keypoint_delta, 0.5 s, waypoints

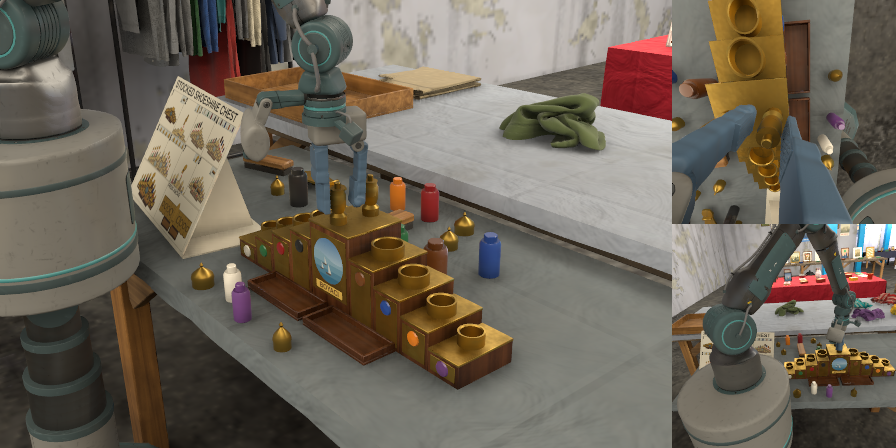R -25 432 1136, 0 100 1, -96 0 -27, 36. Base. Camera 1340, -1 38 92, 100 3 0

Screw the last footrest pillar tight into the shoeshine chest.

R509500494456500501543500498
